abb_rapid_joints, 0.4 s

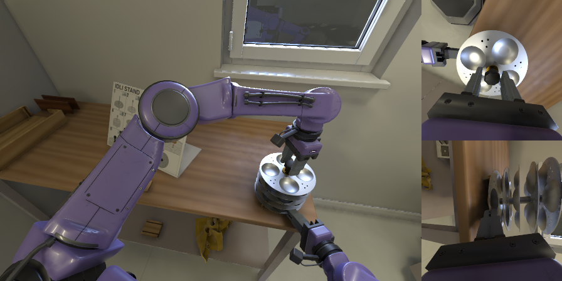R joints 70 62 75 127 -33 34 -3, 492 -74 851, 72 61 -32, 24 21 95, 4. L joints 122 -1 55 63 -16 -94 26, 558 -17 992, 0 0 -100, 78 62 0, 41. Torso joints 689. Base. Head 27 41. Camera 125 38 1412, 67 34 -66, 45 -89 0
T_ROB_R: MoveAbsJ [70.1,61.9,74.8,127.4,-33.2,34.5,-2.6], vmax, fine, tool0;
T_ROB_R: g_MoveTo 3.9;
T_ROB_L: MoveAbsJ [122.4,-0.5,55.2,63.3,-16.4,-94.4,25.7], vmax, fine, tool0;
T_ROB_L: g_MoveTo 41.3;
Set_torso [688.5];
Set_base [0.0,0.0,0.0];
Set_head [26.9,41.4];

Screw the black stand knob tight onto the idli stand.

T_ROB_R: MoveAbsJ [70.5,61.8,74.5,127.4,-32.5,34.6,-3.2], vmax, fine, tool0;
T_ROB_R: g_MoveTo 0.2;
T_ROB_L: MoveAbsJ [129.2,-6.6,41.9,63.1,-2.8,-88.4,77.4], vmax, fine, tool0;
